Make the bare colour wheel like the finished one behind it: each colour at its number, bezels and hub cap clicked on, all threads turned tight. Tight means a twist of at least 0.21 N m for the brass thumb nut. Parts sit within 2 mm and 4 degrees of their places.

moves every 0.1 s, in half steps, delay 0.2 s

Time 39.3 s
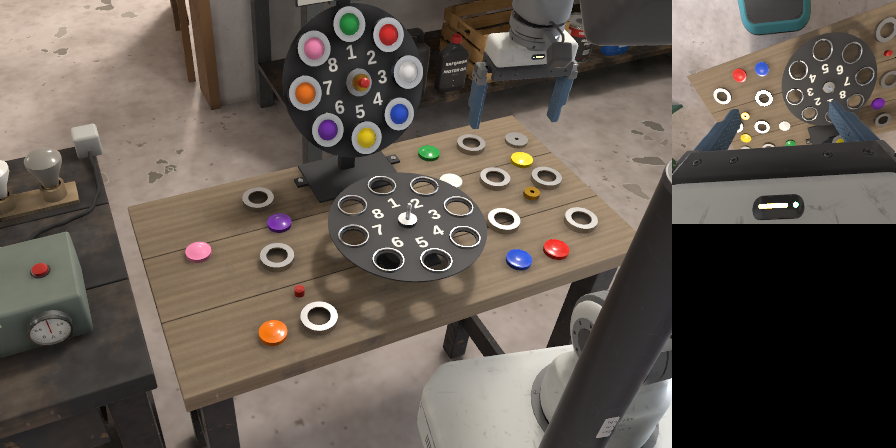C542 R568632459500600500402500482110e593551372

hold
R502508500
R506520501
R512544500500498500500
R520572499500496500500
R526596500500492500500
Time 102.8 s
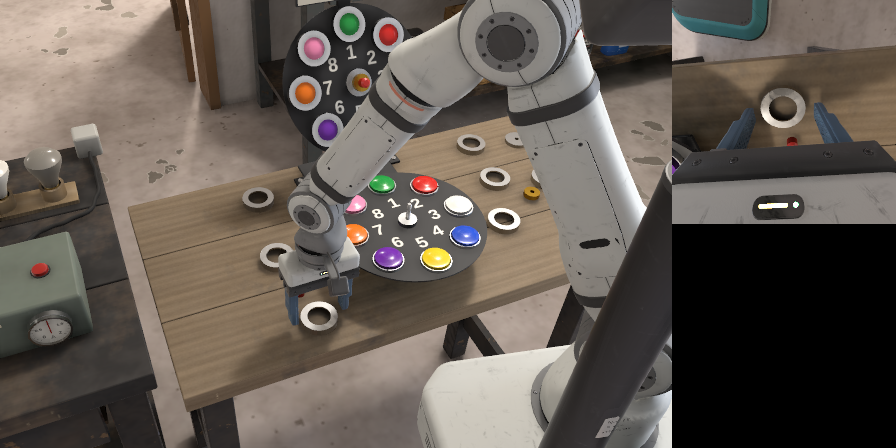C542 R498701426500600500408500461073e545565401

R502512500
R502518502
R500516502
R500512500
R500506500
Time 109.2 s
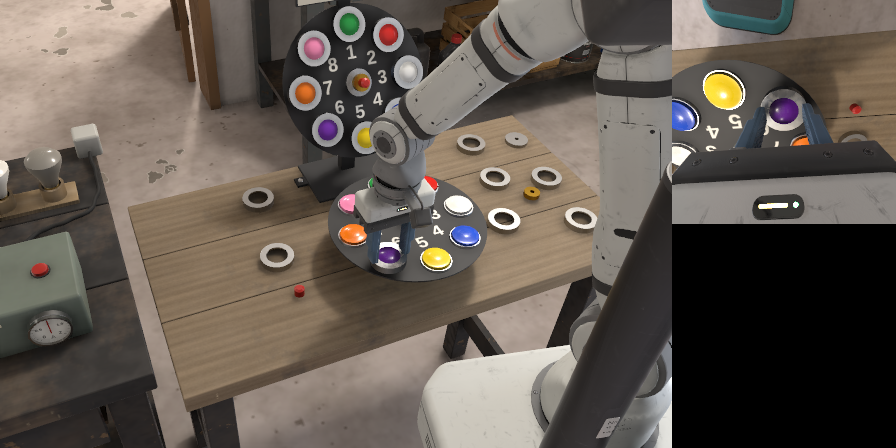C542 R526684443500600500408500461045e569556399

R500530500
hold
hold
R500514500
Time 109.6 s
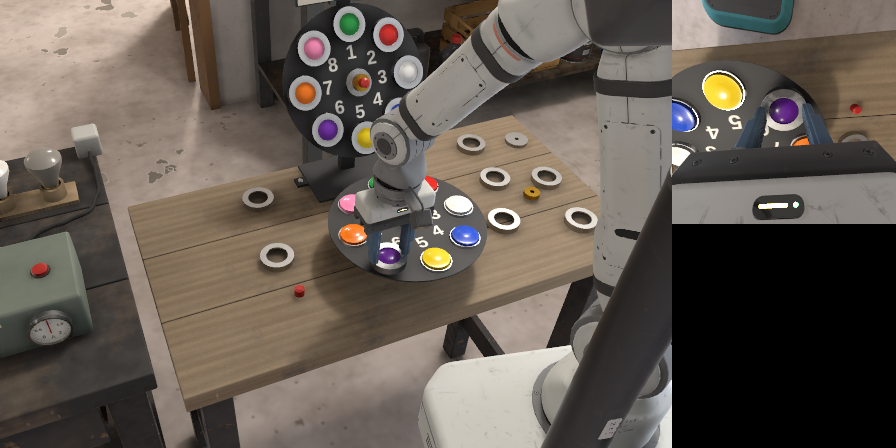C542 R526685442500600501408500461045e569556399

R498500500
R494488501
R483480506
R459476516
R433480527
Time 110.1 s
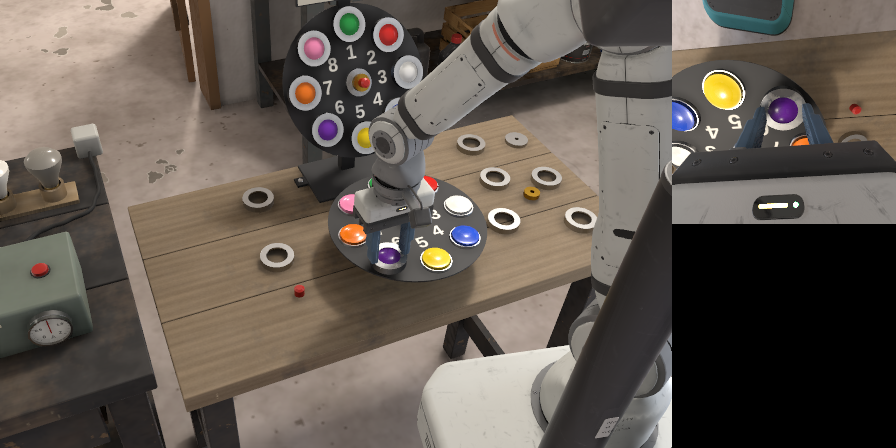C542 R525683443500600500408500461045e570556398

R410484535
R399490538500500500528
R393498541
R391510540
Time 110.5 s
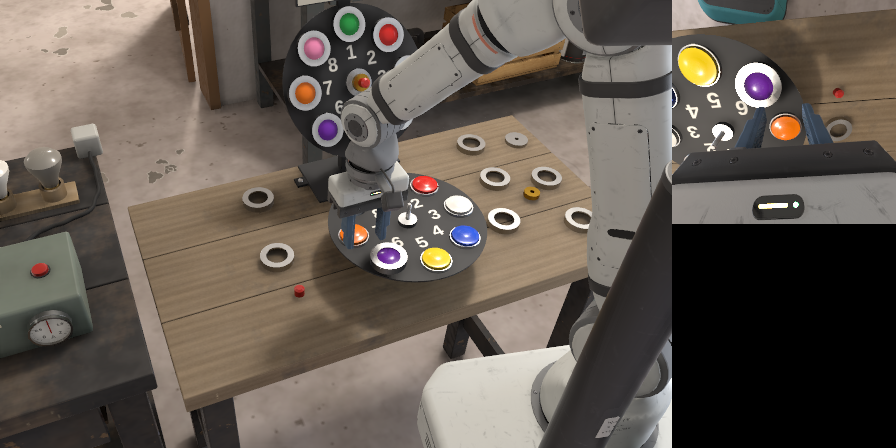C542 R511680448500600500408500461045e561559403

R397526539
R406544535
R425562527
R446572520
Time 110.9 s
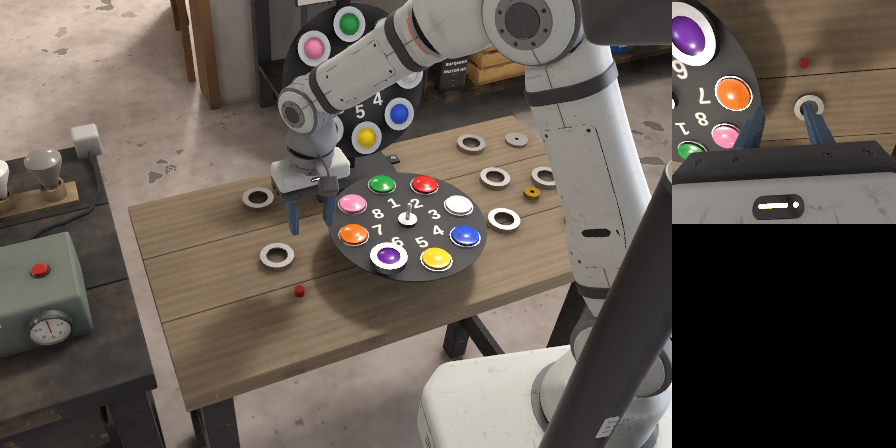C542 R490683456501600500408501461057e546568411

R470570512
R485560506
R496542501
R500526500
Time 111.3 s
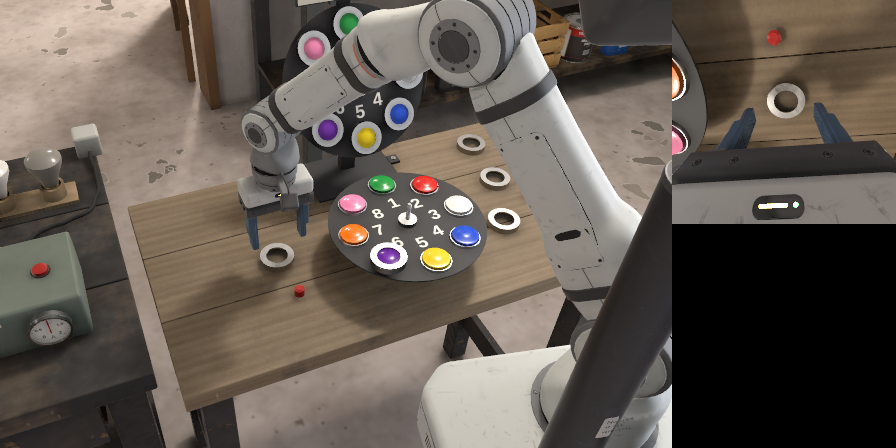C542 R480696459501600500408501461073e536577417

R500510500
hold
R500500500
hold
